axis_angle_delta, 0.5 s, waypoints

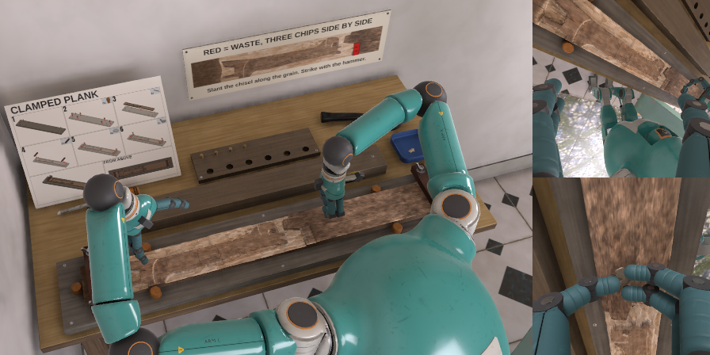R 378 -111 63, 4 -1 -100, -94 34 -4, 2, tips 0 -10 128, 12 11 131, -12 7 129. L 448 330 261, 2 -42 -91, 14 -90 42, 126, tips 0 75 145, 12 -74 147, -12 -75 147. Base. Camera -308 624 1376, 51 -39 -77, -61 -80 0

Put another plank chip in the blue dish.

right position: 2.8 -12.5 0.1; rotation: -0.99 0.07 0.09 0.3; gripper: 0.0; thumb: 0.0 0.2 -0.1; index: 0.0 -0.4 -0.2; middle: 0.0 0.0 0.0
left position: 0.0 0.0 0.0; rotation: 1.00 0.05 -0.05 0.1; thumb: 0.0 0.1 0.0; index: 0.0 0.0 0.0; middle: 0.0 -0.1 0.0
base: 0.0 0.0 0.0
